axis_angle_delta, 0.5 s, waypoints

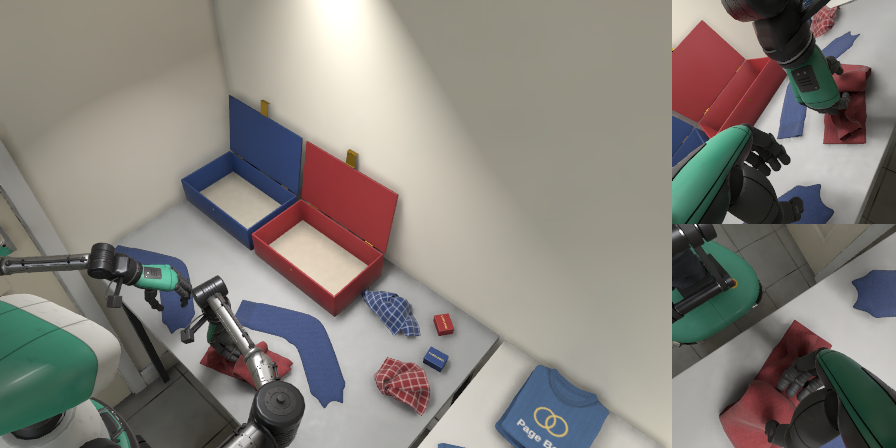R 426 56 56, 20 -64 -74, -22 71 -67, 36, tips 15 21 124, 21 72 125, 4 72 125, -13 73 122, -28 75 109. L 385 257 125, 1 1 -100, -86 52 -1, 40, tips 15 -20 124, 21 -75 126, 4 -75 125, -12 -75 122, -28 -77 109. Base. Camera 116 -561 1205, 50 47 -73, 67 -74 -1

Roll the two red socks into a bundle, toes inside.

right position: -0.7 1.9 4.1; rotation: 0.86 0.23 -0.45 5.3; gripper: 3.6; thumb: 0.0 0.0 0.0; index: 0.0 0.0 0.0; middle: 0.1 0.0 0.0; ring: 0.0 0.0 0.0; little: 0.0 0.0 0.0
left position: 0.0 0.0 0.0; gripper: 4.0; thumb: 0.0 0.0 0.0; middle: 0.0 0.0 0.0; ring: 0.0 0.0 0.0; little: 0.0 0.0 0.0
base: 0.0 0.0 0.0
